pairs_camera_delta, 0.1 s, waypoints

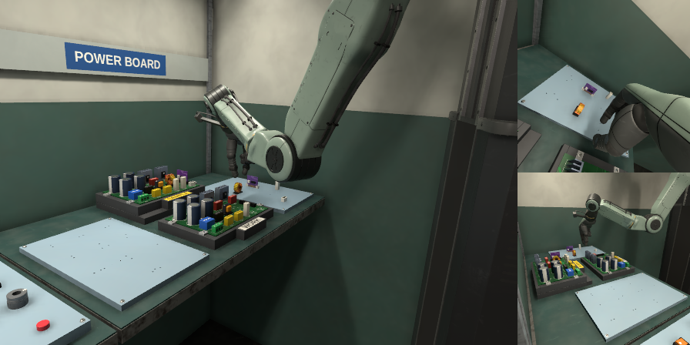R -60 -5 1121, -4 97 23, 63 -16 76, 14, tips 20 32 148, 21 78 150, 8 52 90, -13 48 79. Camera 370, 4 -97 -24

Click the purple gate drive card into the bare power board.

position x=+20 y=-23 z=+97 rotation rx=+0.4 ry=+1.5 rz=+0.1 grip=-4 thumb thumb_x=-1 thumb_y=+3 thumb_z=+1 index index_x=+0 index_y=-3 index_z=+0 middle middle_x=+0 middle_y=+0 middle_z=+1 ring ring_x=+0 ring_y=+0 ring_z=+0
